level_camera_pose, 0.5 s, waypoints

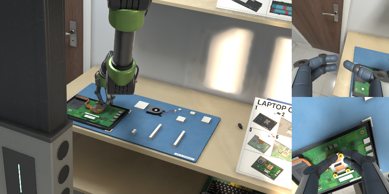R -124 953 1695, 5 100 -4, 75 -7 -66, 11, tips 0 -15 145, 12 14 147, -12 14 146. L -410 707 1785, 16 68 71, 97 2 -24, 12, tips 0 15 129, 12 -14 130, -12 -14 131. Base. Camera 1854, 3 47 88, 100 -7 0
R469738674505600496575493434011t500500500i500500500m500500500 L397677696516568571597502476012t500500500i500500500m500500500 B500500500

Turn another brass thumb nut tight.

R469738674505600503585495552011i500499500 Lt500499500m500501500
